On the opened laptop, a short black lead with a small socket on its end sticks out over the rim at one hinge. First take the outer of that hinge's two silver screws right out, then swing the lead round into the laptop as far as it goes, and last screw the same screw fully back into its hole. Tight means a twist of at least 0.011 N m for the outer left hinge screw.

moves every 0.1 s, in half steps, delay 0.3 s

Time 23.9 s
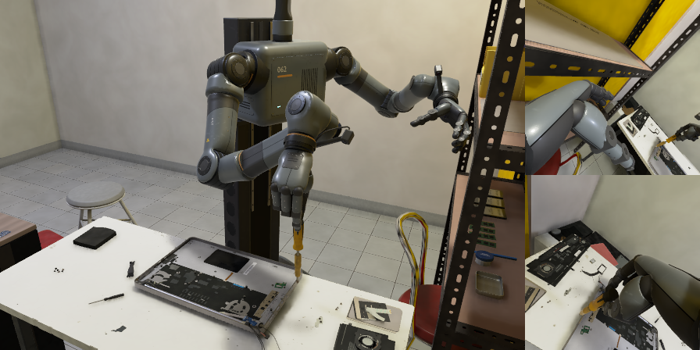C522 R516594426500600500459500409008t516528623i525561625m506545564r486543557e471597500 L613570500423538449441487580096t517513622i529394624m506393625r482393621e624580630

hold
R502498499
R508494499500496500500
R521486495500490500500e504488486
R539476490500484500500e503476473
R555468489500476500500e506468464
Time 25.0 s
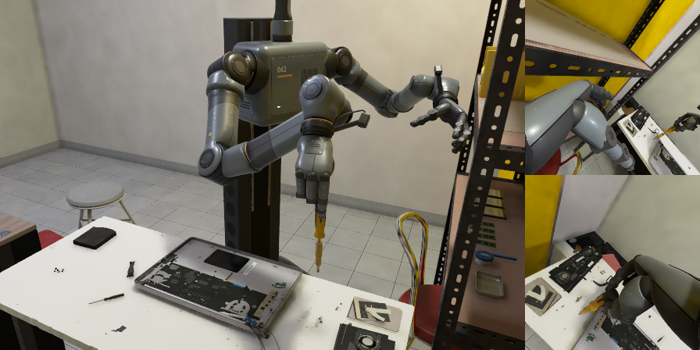C522 R528586423499600500477500403008t516528623i525561625m506545564r486543557e474589491 L613570500423538449441487580096t517513622i529394624m506393625r482393621e624580630

R573490502497450499500e464412460
R550508497499456498500e453410468
R524520489499464498500e443410478
R498528482499470498500e438404486
R472532476500478500500e437406497
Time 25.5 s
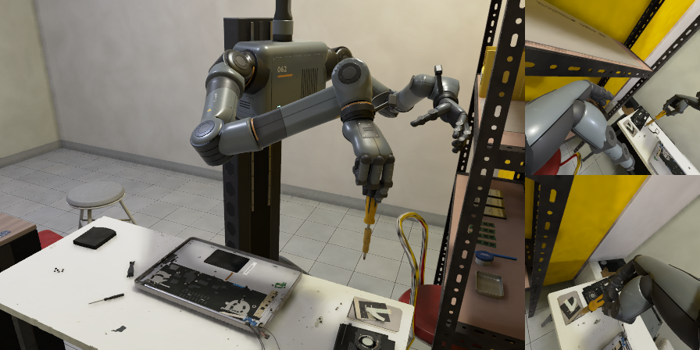C522 R552578422498600498520499402008t516528623i525561625m506545564r486543557e471568478 L613570500423538449441487580096t517513622i529394624m506393625r482393621e624580630

R450532467500486500500e441410506
R432530463499492498500e440418515
R416528462499498498500e445428524
R408524461497504499500e450432526
R400520463498510501500e455444529
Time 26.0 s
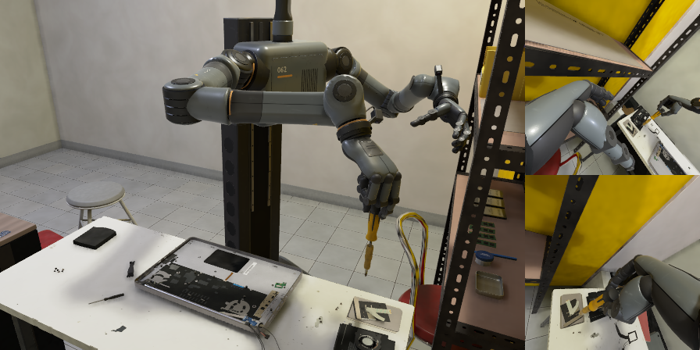C522 R550585416498600497543498410008t517528623i525561625m506545564r486543557e456543475 L613570500423538449441487580096t517513622i529394624m506393625r482393621e624581630

R397512467500512500500e458456530
R397510473500514500500t502507499i500494499e460462531
R401508478498514501500t501504499i499496499m500499501r500500501e463468532
R410508485499516503500m500499503r500499502e470478528
R420506490501516502500r500499503e473482526
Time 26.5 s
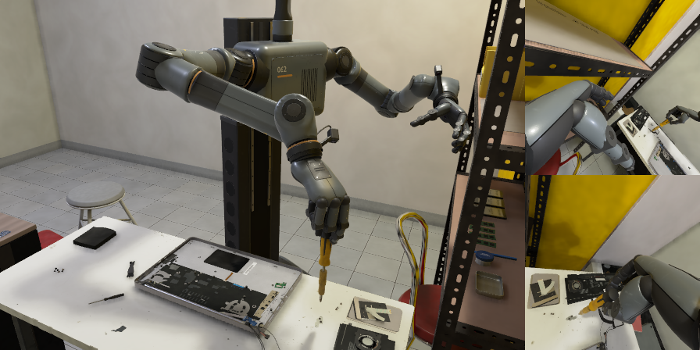C522 R524590405498600495539496408008t517528623i525561625m506545564r486543557e442526482 L613570500423538449441487580096t517513622i529394624m506393625r482393621e624580630

R436504493500512500500m500500503e478484523
R450502497500510500500e484490516
R466502499501508502500
R483500500
hold
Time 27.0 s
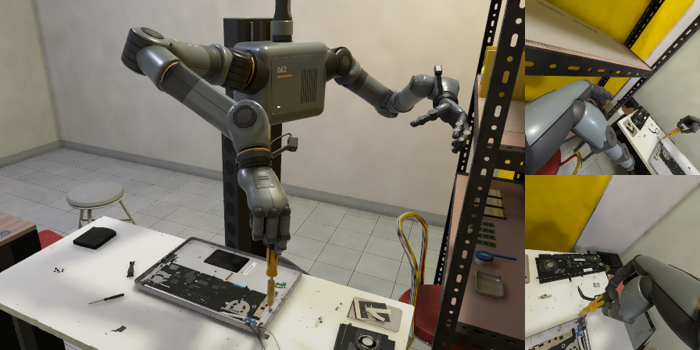C522 R500592401497600495526495403008t517528623i525561625m506544567r487542559e434520490 L613570500423538449441487580096t517513622i529394624m506393625r482393621e624580630

hold
R502500499500478500500
R500502500500454500500t501508499i499493498
R498502501500444500500t501510498i499491497m500500498r500500499
R498502501500444500500t502511497i499489496m500500497r500501498
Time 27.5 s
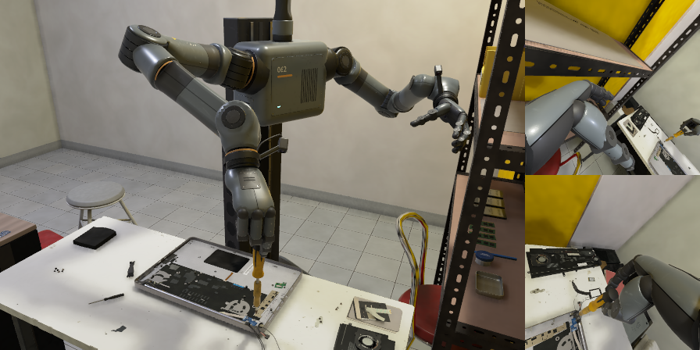C522 R495593401497600495522496403008t517528623i525561625m506544568r487542560e432519492 L613570500423538449441487580096t517513622i529394624m506393625r482393621e624580630

R497502499500444500500t503513496i499487495
R497502499500442500500t503514496i499485495m500501498r500501498
R500502500500442500500t503516495i499484494
R501504502500442500500t503518495i498482493m500500499
R500502500502442499500t504518495m500500499
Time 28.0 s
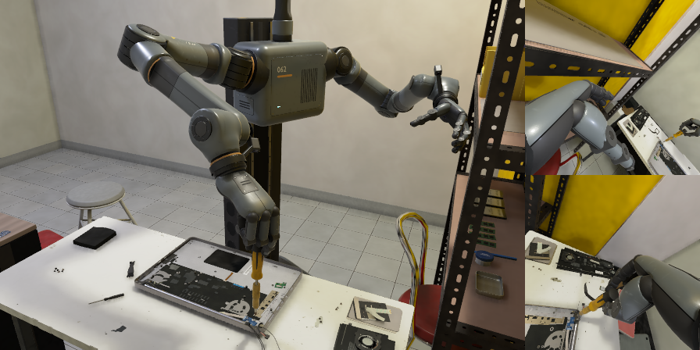C522 R495593401499600494565496424007t516529623i525561625m506544565r486543558e432519492 L613570500423538449441487580096t517513622i529394624m506393625r482393621e624580630

R500502500502444499500e526528472
R501502502502452499500
R499504503500474500500
R500500500500492500500t505514496i499486495
Rt504508498i499491497r500500499
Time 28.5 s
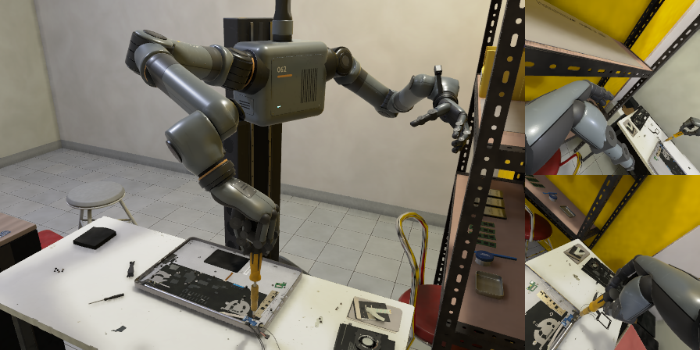C522 R496594401503600494595496469007t515530623i525560625m506545564r486543557e438523486 L613570500423538449441487580096t517513622i529394624m506393625r482393621e624580630

R501498502500500500500i499492497
Rt503508498
hold
R500500500500506500500
R500500500500524500500
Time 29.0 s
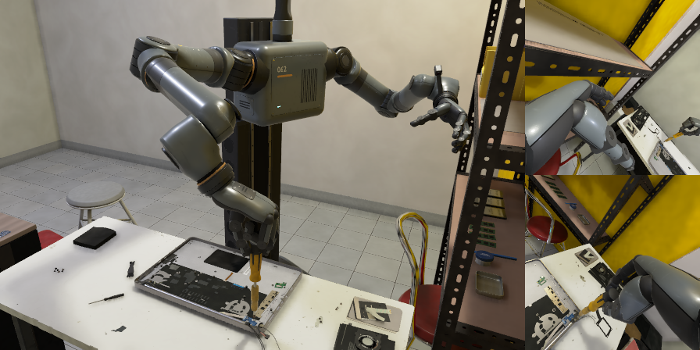C522 R496594401503600495598496481008t516529623i525561625m506545563r486543556e439525484 L613570500423538449441487580096t517513622i529394624m506393625r482393621e624580630

R499500498500542500500
R499498498498554501500
R502498499498558501500t502509498i499490497
R504498499500560500500t502512497i499488496
R504498499500560500500t502514496i499486495
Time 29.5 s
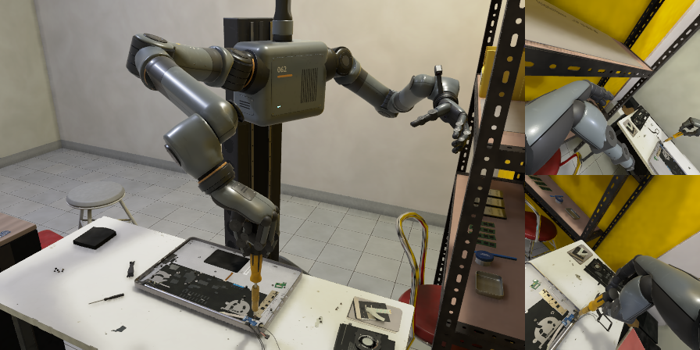C522 R495595401503600495593496464008t517529623i525561625m506545563r486543556e437523487 L613570500423538449441487580096t517513622i529394624m506393625r482393621e624580630

R504500499500558500500t503515496i499484495
R503498497497556499500t503517495i498483494
R501498496497554499500t504518495i499482493
R499498496497544499500
hold
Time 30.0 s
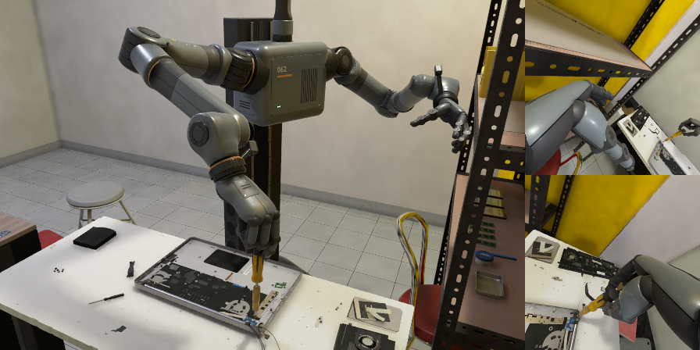C522 R496595400499600495560497420007t516529623i525560625m506545563r486543556e432520491 L613570500423538449441487580096t517513622i529394624m506393625r482393621e624580630

R500500500500506500500
R500500500
hold
hold
R500498500500520500500
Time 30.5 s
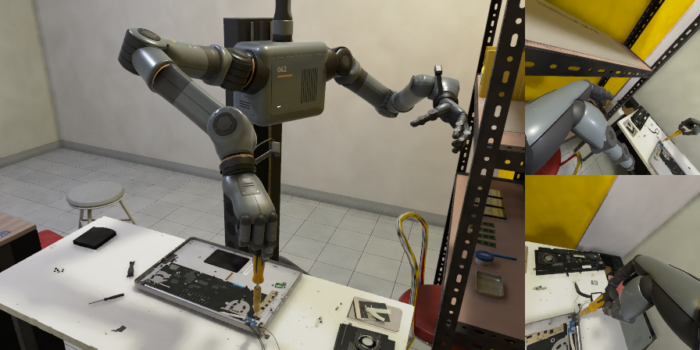C522 R495594400497600494534495406007t516529623i525560625m506545563r486543556e432521491 L613570500423538449441487580096t517513622i529394624m506393625r482393621e624580630

R497500499500544500500
R497500499501564502500
R497498497501578502500e534506471
R497498497498586501500
R499498496499586503500
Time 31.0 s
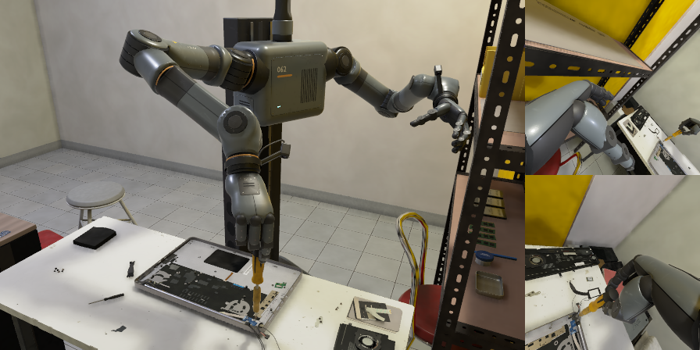C522 R495595400496600495512496401007t516529623i525560625m506545563r486543556e433522490 L613570500423538449441487580096t517513622i529394624m506393625r482393621e624580630

R497500497501572502500
R497498499501552502500
R496498501499528503500
hold
R500498500500502500500
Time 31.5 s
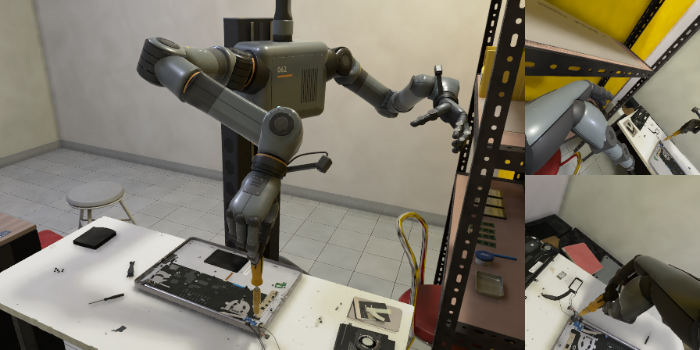C522 R494595399494600499443496418007t516529623i525560625m506545563r486543556e445525481 L613570500423538449441487580096t517513622i529394624m506393625r482393621e624580630

hold
hold
R500500500
R500500500500502500500
R498500501500520500500
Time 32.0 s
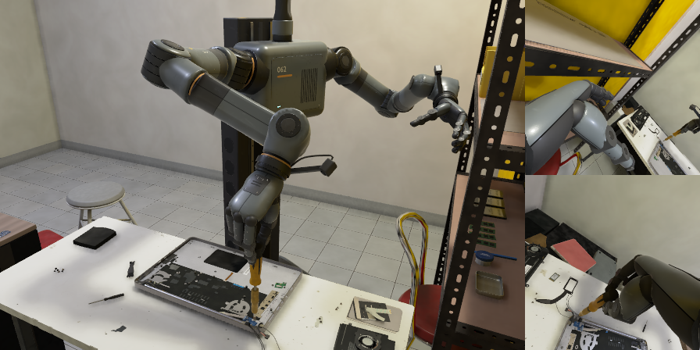C522 R494594399494600499436495423007t516529623i525560625m506545563r486543556e447526479 L613570500423538449441487580096t517513622i529394624m506393625r482393621e624580630

R500498500500542500500e536504483
R501498497500562500500
R501500497501578502500
R502500499501586502500
R503500501499584503500e587526477
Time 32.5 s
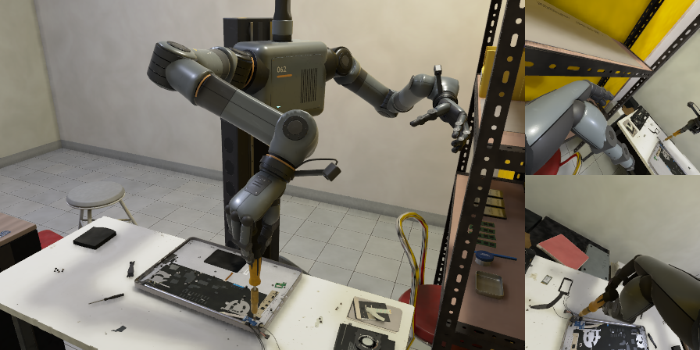C522 R494594399494600501421496439007t516529623i525560625m506545563r486543556e451527478 L613570500423538449441487580096t517513622i529394624m506393625r482393621e624580630

R501500502499570503500
R500498500500552500500
R500498500500528500500
hold
hold
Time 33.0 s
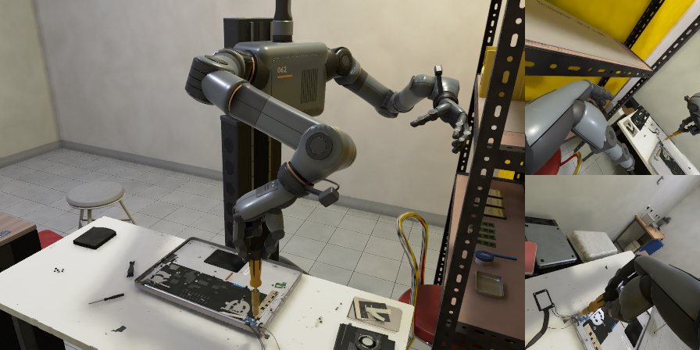C522 R495594400496600505400495507007t516529623i525560625m506545563r486543556e472533471 L613570500423538449441487580096t517513622i529394624m506393625r482393621e624581630

hold
R498498501500500500500
R501500502
R501504502501500502500
R501508502
R503510503499500503500
R503510503499500503500
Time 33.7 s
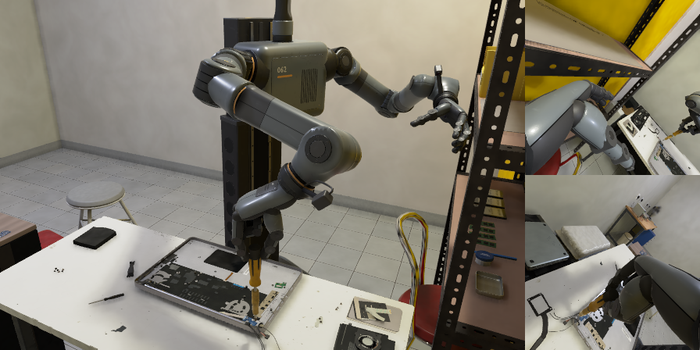C522 R495594400496600505401495515007t516529623i525560625m506545563r486543556e476535471 L613570500423538449441487580096t517513622i529394624m506393625r482393621e624580630

R501510502
Rt506518495
hold
hold
hold
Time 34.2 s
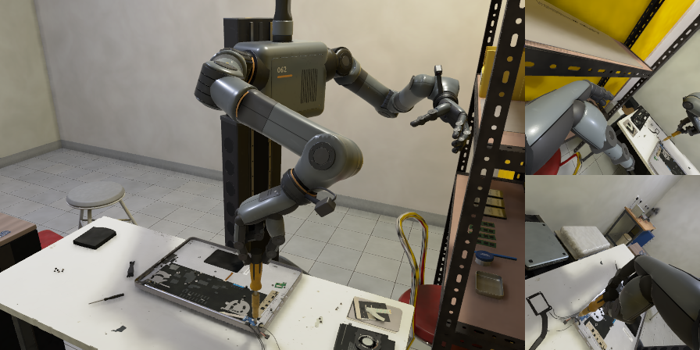C522 R495597400494600505401493515007t516529623i525560625m506545563r486543556e477536471 L613570500423538449441487580096t517513622i529394624m506393625r482393621e624580630

hold
R501502502
R501504504
R501504504
R501504504
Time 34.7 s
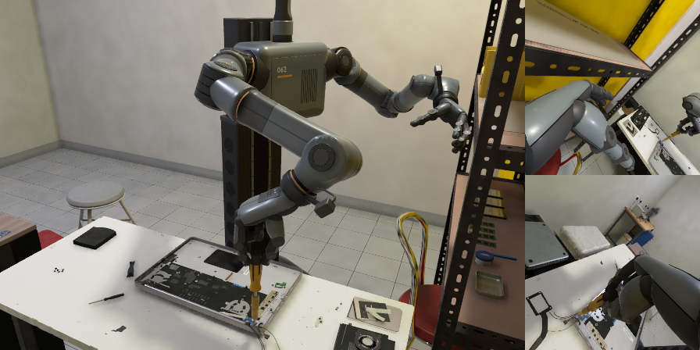C522 R495597400494600505401493515007t517529623i525560625m506545563r486543556e477536471 L613570500423538449441487580096t517513622i529394624m506393625r482393621e624580630

R501506504
R501506502t503518494
hold
hold
hold
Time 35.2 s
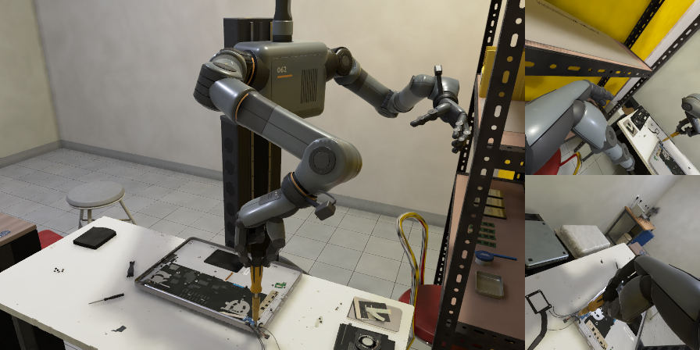C522 R495599401494600505401493515007t517529623i525560625m506545563r486543556e476537471 L613570500423538449441487580096t517513622i529394624m506393625r482393621e624580630

hold
R498500501
R497500499
hold
hold
hold
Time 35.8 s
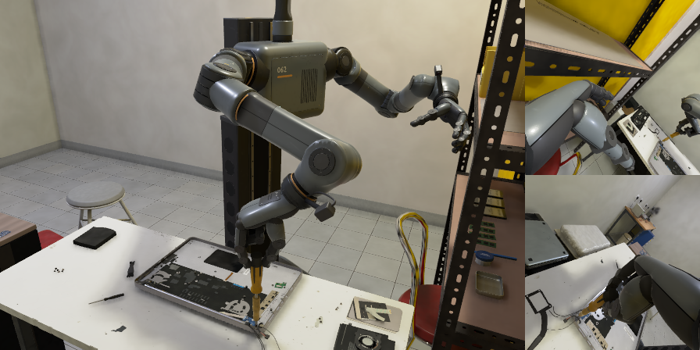C522 R495599401494600505401493515007t516529623i525560625m506545563r486543556e476537471 L613570500423538449441487580096t517513622i529394624m506393625r482393621e624580630

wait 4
R499498498
hold
R500500500
hold
hold
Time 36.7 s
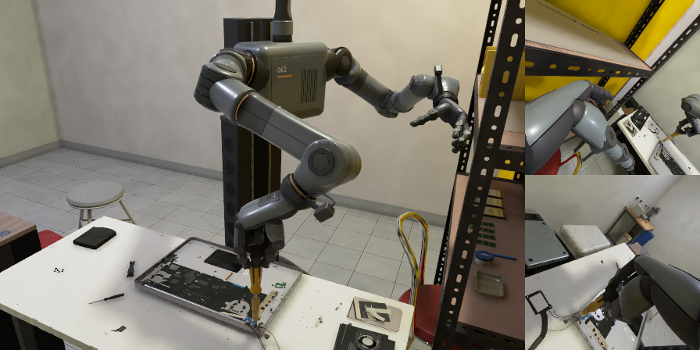C522 R495599401494600505401493515007t516529623i525560625m506545563r486543556e477537471 L613570500423538449441487580096t517513622i529394624m506393625r482393621e624580630

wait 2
R500502500
hold
R500504500
hold
R499504503
hold
R500504500
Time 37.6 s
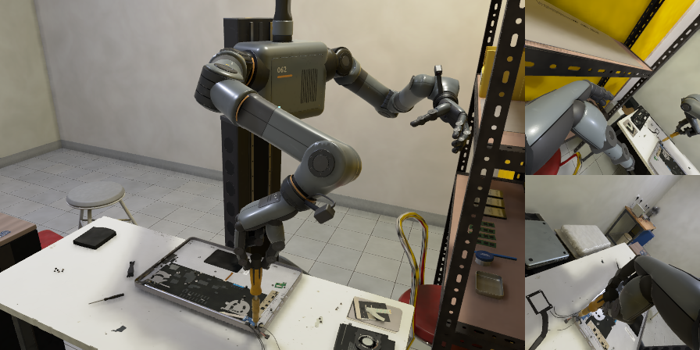C522 R495600401494600505401493515007t516529623i525560625m506545563r486543556e477538471 L613570500423538449441487580096t517513622i529394624m506393625r482393621e624580630

hold
hold
R500504500502496499500
R497504499502476499500
R497506499500452500500
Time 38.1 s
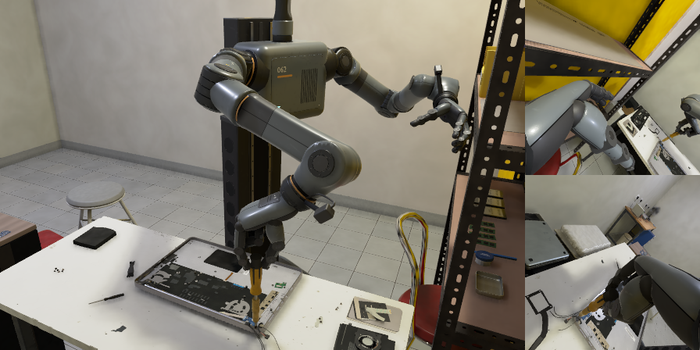C522 R495600401494600505401493515007t516529623i525560625m506545563r486543556e477538471 L613570500423538449441487580096t517513622i529394624m506393625r482393621e624580630

R497506499500428500500
R498506501502408499500
R498506501502400499500
R499504503501398497500
R499504503501398497500
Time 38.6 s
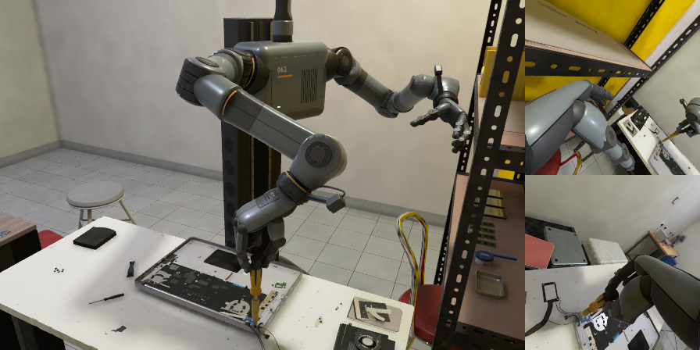C522 R495600400492600502404493473007t516529623i525560625m506545563r486543556e467534472 L613570500423538449441487580096t517513622i529394624m506393625r482393621e624580630

R501506502501398497500
R500506500501398497500
R500506500502398499500
R500506500502398499500
R500506500501398497500
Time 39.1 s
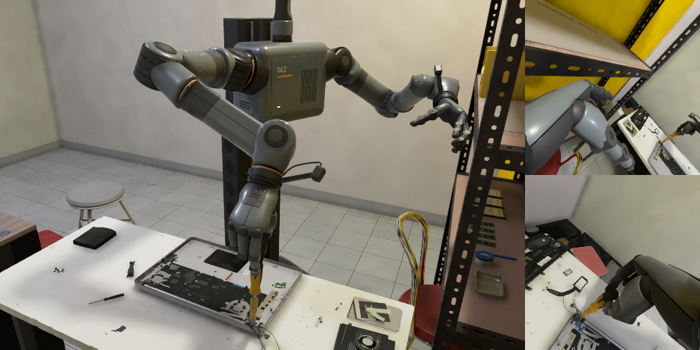C522 R494600399494600495467494406007t516529623i525560625m506545563r486543556e442528482 L613570500423538449441487580096t517513622i529394624m506393625r482393621e624581630

R502504499503406490500
R498494484504428486500
R486496473512446487500
R503506501526442484500
R519508525507406491500
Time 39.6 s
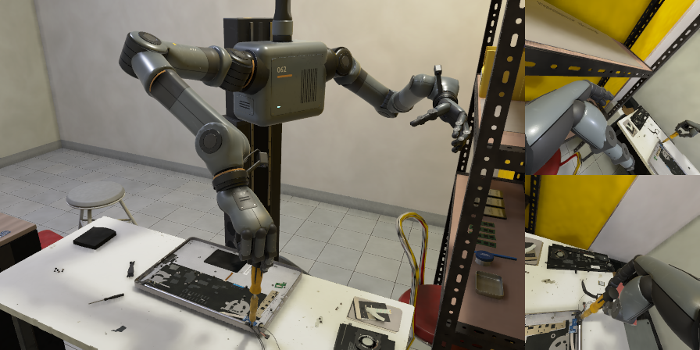C522 R495600399502600495553495415007t516530623i525560625m506545563r486543556e432523490 L613570501423538449441487580096t517513622i529394624m506393625r482393621e624581630

R512508517473384503500
R501508502470420504500
R497508499488470502500
hold
Rt505517495i498481492
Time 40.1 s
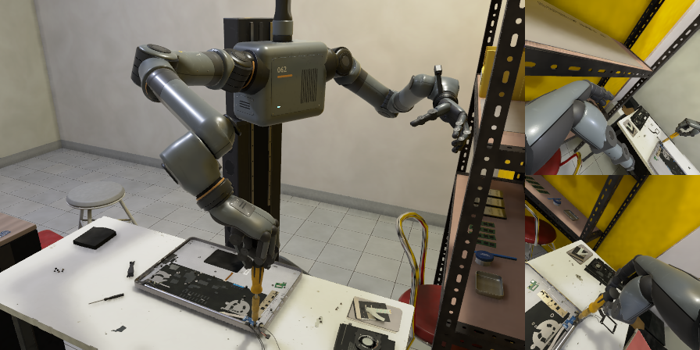C522 R496600399506600496596493475007t516530623i525561625m506545563r486543556e440529483 L613570501423538449441487580096t517513622i529394624m506393625r482393621e624580630

R500500500500500500500
hold
R498498501501500502500
R499494503
R498488501
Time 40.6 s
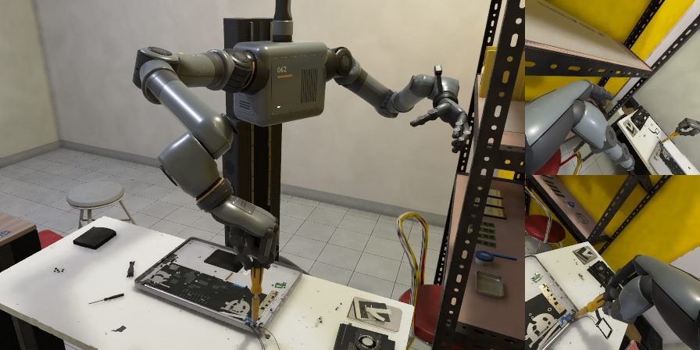C522 R496600399507600494598492481007t517529623i525560625m506545563r486543556e441530483 L613570500423538449441487580096t517513622i529394624m506393625r482393621e624581630

R500488500
R500492500
Rt504514496i499484493
Rt504509498i499489496
Rt503507499i499491497
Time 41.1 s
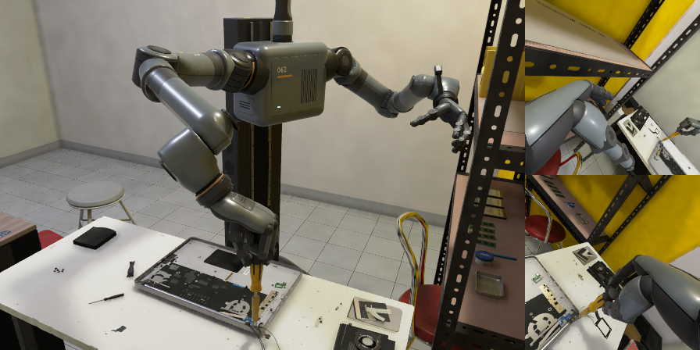C522 R496598399506600494598493481007t517529623i525560625m506545563r486543556e440529483 L613570500423538449441487580096t517513622i529394624m506393625r482393621e624580630

Ri499492497
Rt502509498
hold
hold
R497498503
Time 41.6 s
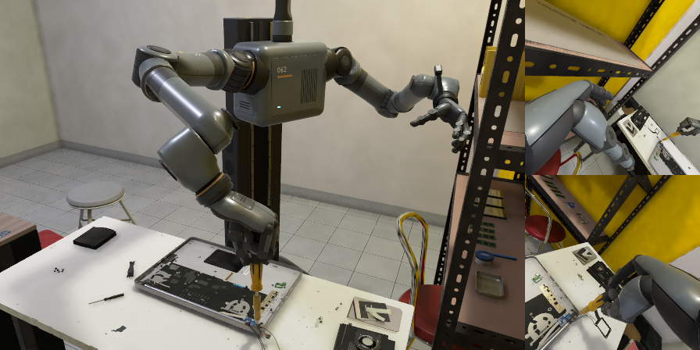C522 R496598399506600494598493481009t518527624i525560625m506545563r486543556e440529483 L613570500423538449441487580096t517513622i529394624m506393625r482393621e624580630

R495496504500504500500
R496496501500520500500
R498498501500538500500
R499500503501550502500
R499500503500556500500t501511497i499490497
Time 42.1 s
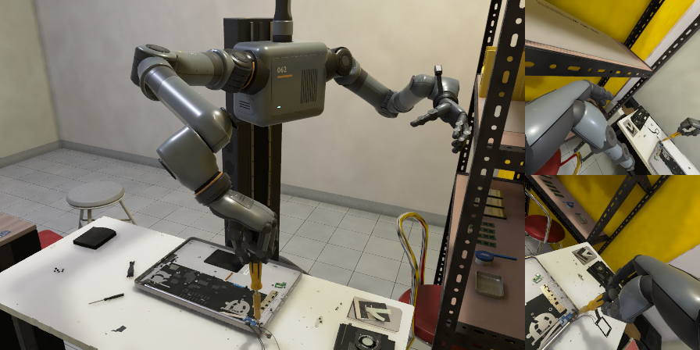C522 R495597399506600494597493478008t518528623i525560625m506545563r486543556e439529484 L613570500423538449441487580096t517513622i529394624m506393625r482393621e624580630

R499498503498558501500t501513497i499488496
R501498502500556500500t502514496i499486495
R503498503499554498500t503516495i499484494
R503498501499554498500t503518495i498482493
R501498502500552500500
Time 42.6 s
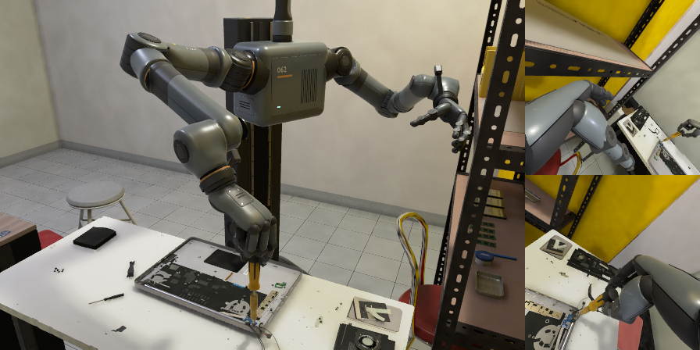C522 R494598399501600493575494434008t517529623i525560625m506545563r486543556e433523490 L613570500423538449441487580096t517513622i529394624m506393625r482393621e624580630

R500500500498550501500
R501498497497534499500
R501498497497514499500
hold
hold
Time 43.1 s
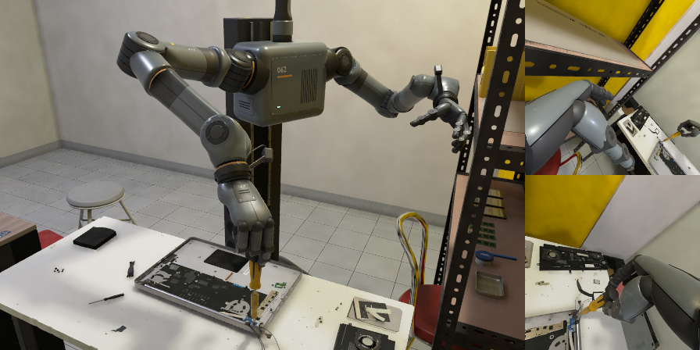C522 R494597400498600492537494407007t516529623i525560625m506545563r486543556e431523492 L613570500423538449441487580096t517513622i529394624m506393625r482393621e624580630

R500500500500520500500
R503500501500544500500
R504498501501564502500
R506498500501580502500e539514465
R506498498500586500500
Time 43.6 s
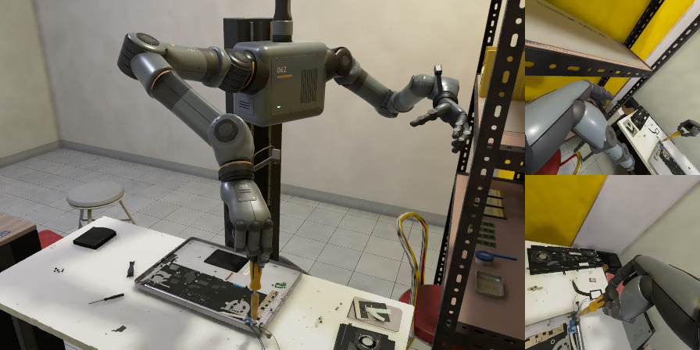C522 R494597399498600492523493403007t516529623i525560625m506545563r486543556e431523491 L613570500423538449441487580096t517513622i529394624m506393625r482393621e624580630

R506496498498584501500
R504498499499572503500
R502500499501554502500
R501500502501530502500
R501498502
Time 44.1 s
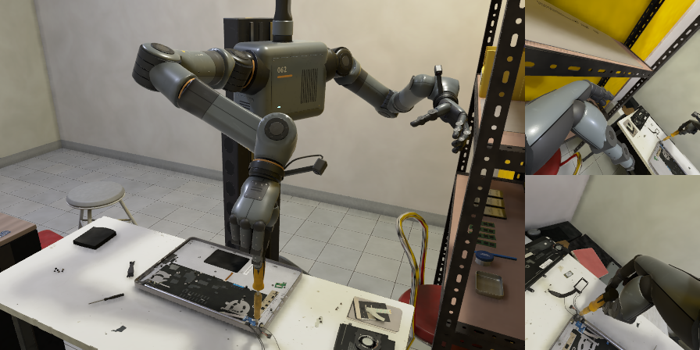C522 R496597400494600496452493412007t516529623i525560625m506545563r486543556e441528483 L613570500423538449441487580096t517513622i529394624m506393625r482393621e624581630

hold
hold
hold
hold
R500500500500520500500
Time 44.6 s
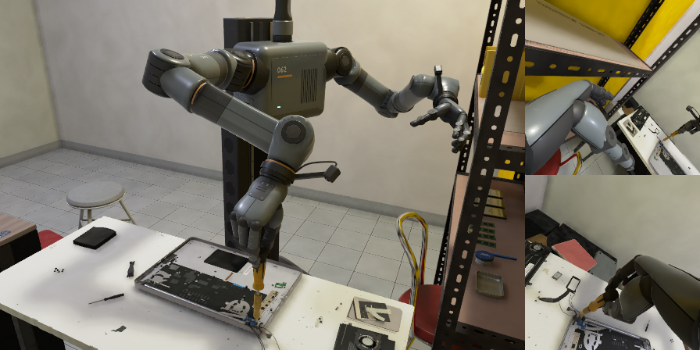C522 R496597400492600497436493423007t516529623i525560625m506545563r486543556e447531479 L613570500423538449441487580096t517513622i529394624m506393625r482393621e624581630

R500500500500544500500t505518495
R501500497500564500500e559518475
R501500497500578500500
R501500497501586502500
R499500498501584502500
R500500500499570503500e577520490
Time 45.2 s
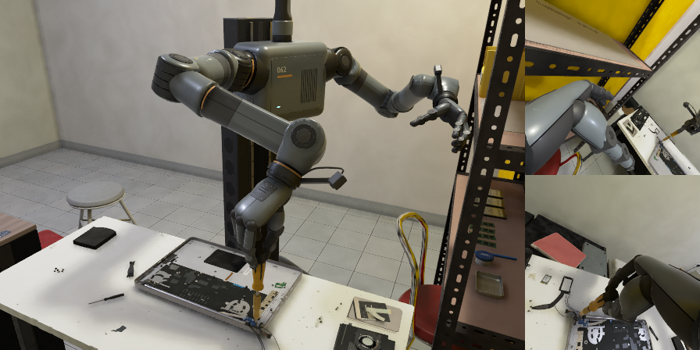C522 R495598400493600500417494445007t516529623i525560625m506545563r486543556e455534475 L613570500423538449441487580096t517513622i529394624m506393625r482393621e624580630

R498498501499552503500
R498498501500528500500
R500500500500508500500
hold
hold
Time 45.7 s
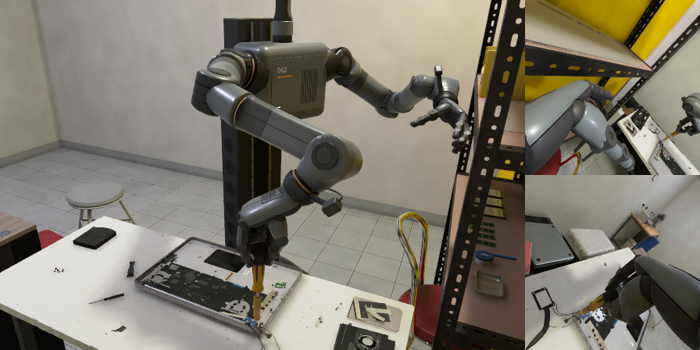C522 R496598400494600505400493507007t516529623i525560625m506545563r486543556e476540471 L613570500423538449441487580096t517513622i529394624m506393625r482393621e624581630

hold
R498500501
hold
R499502503
R499504503
R499506503
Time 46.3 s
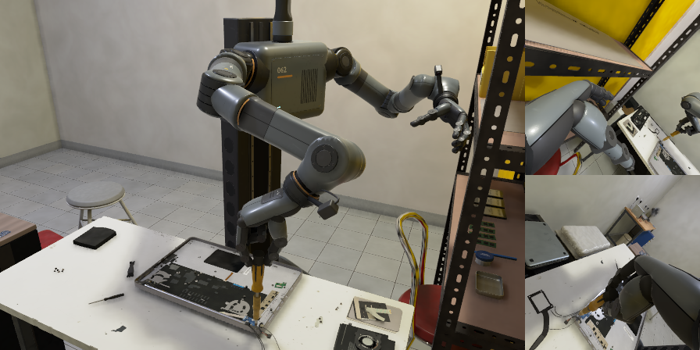C522 R496598400494600505401493515007t516529623i525560625m506545563r486543556e477541471 L613570500423538449441487580096t517513622i529394624m506393625r482393621e624581630

hold
R500502500
hold
hold
hold
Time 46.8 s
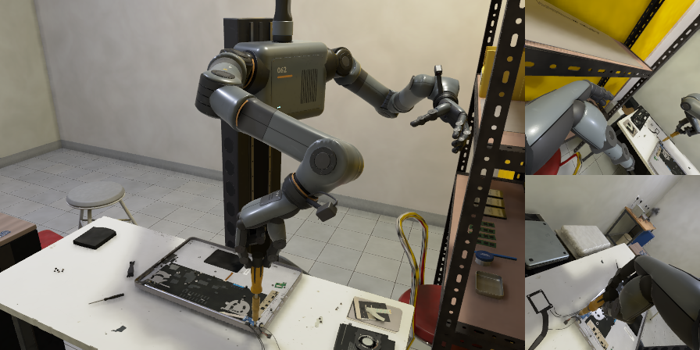C522 R496599401494600505401493514007t516529623i525560625m506545563r486543556e476541471 L613570500423538449441487580096t517513622i529394624m506393625r482393621e624581630

R499502503
hold
R500502500
R500504500
R500504500
R500504500
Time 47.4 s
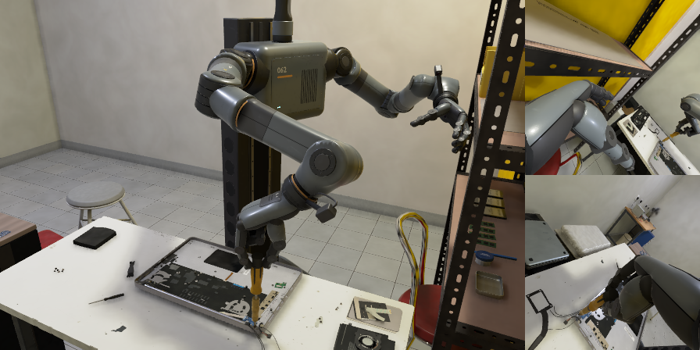C522 R495600401494600505401493514007t516529623i525560625m506545563r486543556e476541471 L613570500423538449441487580096t517513622i529394624m506393625r482393621e624581630

hold
hold
R500504500500478500500
R501502502500452500500
R497502503502426499500e417470512
R497502503501408497500
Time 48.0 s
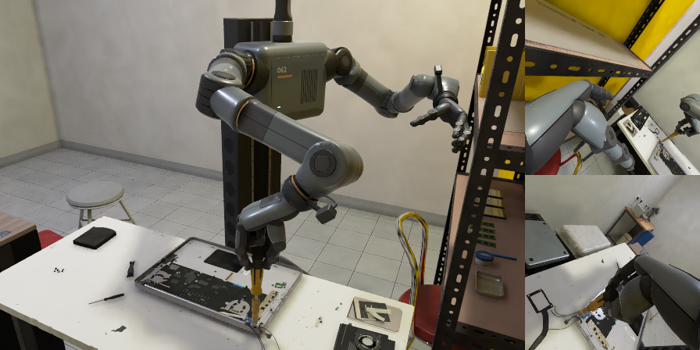C522 R496600401494600505401493514007t516529623i525560625m506545563r486543556e477541471 L613570500423538449441487580096t517513622i529394624m506393625r482393621e624581630

R497502503501400497500
R497498503502400499500
R499498503502398499500
R498498501499398498500e419462548
R498498501499398496500
